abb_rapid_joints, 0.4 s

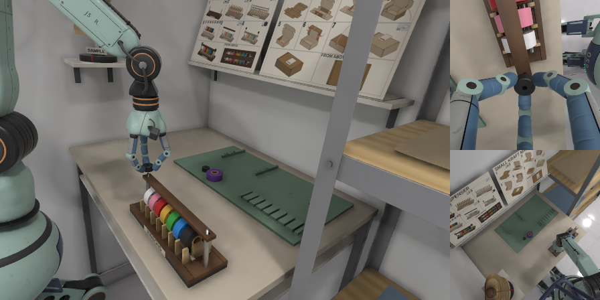R joints 25 -12 133 6 49 -166, 249 -115 134, 0 0 -100, -74 68 0, 22, tips 0 -19 146, 16 9 146, -16 9 146. Torso joints 163. Base. Camera -11 -727 450, 60 71 -37, 78 -62 8
MoveAbsJ [24.8,-12.4,133.4,5.9,48.9,-165.7], vmax, fine, tool0;
g_MoveTo 22.1;
Set_thumb [0.0,-19.5,145.6];
Set_index [16.2,9.4,145.7];
Set_middle [-16.5,9.2,145.7];
Set_torso [162.9];
Set_base [0.0,0.0,0.0];

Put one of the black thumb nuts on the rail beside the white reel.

MoveAbsJ [24.4,-11.1,134.6,6.1,46.4,-165.6], vmax, fine, tool0;
g_MoveTo 6.6;
Set_thumb [0.0,-8.5,140.7];
Set_index [3.2,1.3,138.7];
Set_middle [-4.1,2.3,138.8];
Set_base [0.0,-0.1,0.0];
